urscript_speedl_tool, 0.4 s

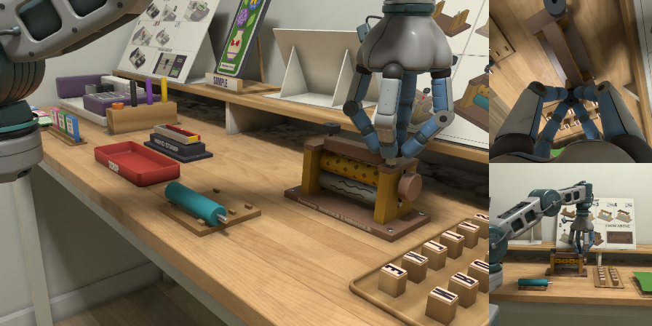R 194 157 549, 0 100 -1, 86 0 -51, 20, tips 0 -20 156, 21 0 156, 0 20 156, -18 0 155. Base. Camera 280, 0 32 95, 100 -1 0

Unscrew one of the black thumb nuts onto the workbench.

speedl(in_tool([0.000, 0.001, -0.008, 0.01, 0.00, -0.55]), a=5)
rq_move(246)
set_thumb([0.000, 0.000, 0.000])
set_index([0.000, 0.000, 0.000])
set_middle([0.000, 0.000, 0.000])
set_ring([0.000, 0.000, 0.000])
set_base([0.000, 0.000, 0.000])
